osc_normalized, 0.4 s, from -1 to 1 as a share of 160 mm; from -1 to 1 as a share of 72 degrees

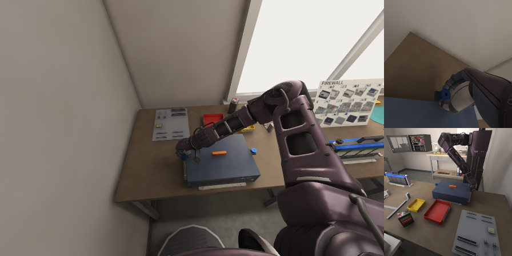R 459 -46 105, 0 0 -100, 56 83 0, 18, tips 12 24 104, 20 54 105, 5 54 105, -8 35 48, -19 35 43. Base. Head -12 48. Camera 130 -18 667, 65 -14 -74, -21 -98 0

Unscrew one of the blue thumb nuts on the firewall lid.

[0.001, 0.001, -0.006, 0.002, 0.005, -0.318, 0.42, -0.008, -0.108, 0.025, 0.005, 0.072, 0.013, 0.000, 0.068, 0.019, 0.000, 0.000, 0.000, 0.000, 0.000, 0.000, 0.000, 0.000, 0.000, 0.000, 0.000]
